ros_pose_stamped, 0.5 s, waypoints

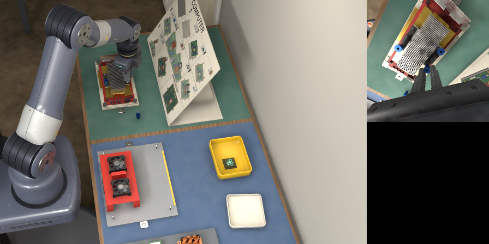R 384 370 883, 0 0 -100, 58 81 0, 14. Base. Camera 236 -845 2269, 17 57 -80, 98 -21 6
pose: {position: {x: 0.3840, y: 0.3704, z: 0.8829}, orientation: {x: -0.307, y: -0.952, z: 0.000, w: 0.002}}
gripper: {position: 0.0139}
base: {forward: 0.0000, left: 0.0000, turn_left: 0.000}

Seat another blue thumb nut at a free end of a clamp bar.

pose: {position: {x: 0.3830, y: 0.3696, z: 0.8766}, orientation: {x: -0.403, y: -0.915, z: 0.000, w: -0.001}}
gripper: {position: 0.0095}
